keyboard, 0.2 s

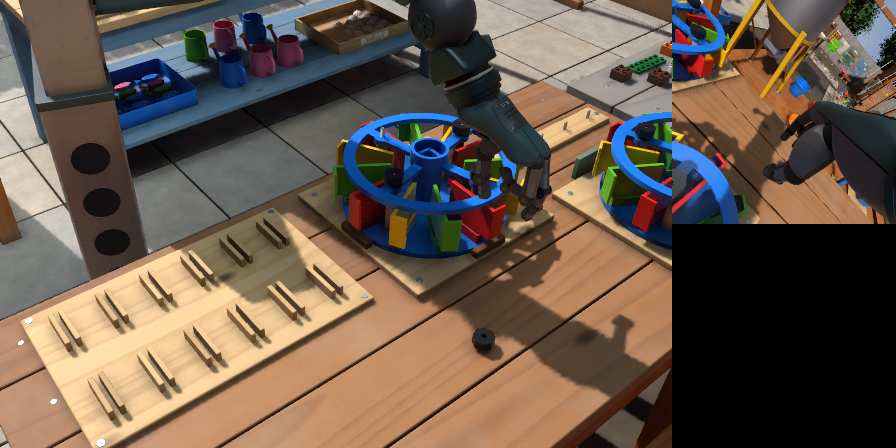R 211 536 696, 0 100 0, 72 1 -69, 28, tips 15 17 124, 15 77 125, 6 44 75. Base. Camera 680, 0 64 77, 100 0 0

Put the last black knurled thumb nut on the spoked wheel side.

> a9 f5 s44 e3 x1
